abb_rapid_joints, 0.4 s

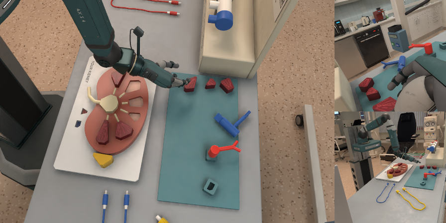R joints -18 60 111 -56 70, 636 228 931, 43 73 -53, 86 -50 0, 30, tips 15 16 124, 15 78 125, 6 43 74. Torso joints 752. Camera 779 -253 1664, -15 42 -90, 90 44 5
MoveAbsJ [-18.2,59.8,111.0,-55.8,69.6], vmax, fine, tool0;
g_MoveTo 29.8;
Set_thumb [14.9,15.7,124.4];
Set_index [15.2,77.9,125.1];
Set_middle [6.1,43.2,73.8];
Set_torso [751.6];

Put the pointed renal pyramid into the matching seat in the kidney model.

MoveAbsJ [-17.9,61.9,108.4,-55.4,69.6], vmax, fine, tool0;
g_MoveTo 30.3;
Set_thumb [14.9,14.9,124.4];
Set_index [15.2,78.4,124.9];
Set_middle [6.1,44.0,73.3];
